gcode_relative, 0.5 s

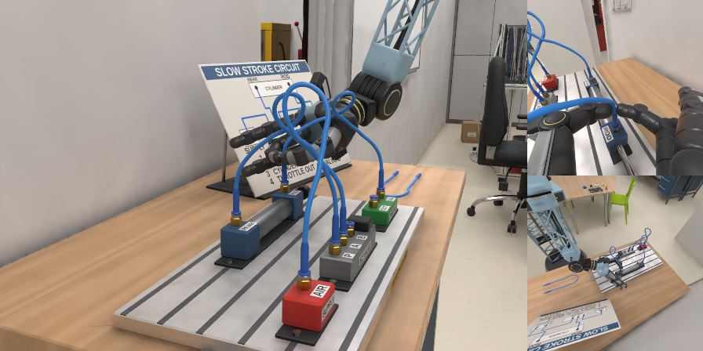R 880 188 125, 60 72 -34, 73 -67 -12, 3, tips 0 -15 157, 30 109 169, 0 12 159, -30 109 169. Base. Camera 783 1074 319, 14 -96 -24, -99 -14 0

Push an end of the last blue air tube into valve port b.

G91 G1 X-14.3 Y-20.9 Z2.3 A0.0 B0.0 C0.0 S16.1
M100 (thumb) 0.0 -2.0 0.4
M100 (index) 0.0 8.9 -8.0
M100 (middle) 0.0 3.3 1.0
M100 (ring) 0.0 7.7 -6.5
